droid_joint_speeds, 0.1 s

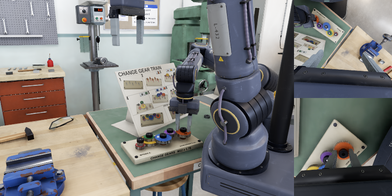R joints 19 70 69 127 -81 81 0, 301 -36 68, 0 0 -100, -98 -20 0, 33. L joints -20 9 2 78 -19 100 20, 402 193 417, 0 0 -100, 0 100 0, 110. Torso joints 578. Base. Camera -18 764 449, 50 -81 -29, -85 -53 1

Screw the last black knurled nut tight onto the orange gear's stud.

[0.02, 0.11, 0.05, 0.00, -0.06, 0.11, -1.97, 0.70, 0.01, 0.00, 0.00, 0.03, 0.00, -0.03, 0.00, 0.00, 0.008, 0.000, 0.000, 0.00]
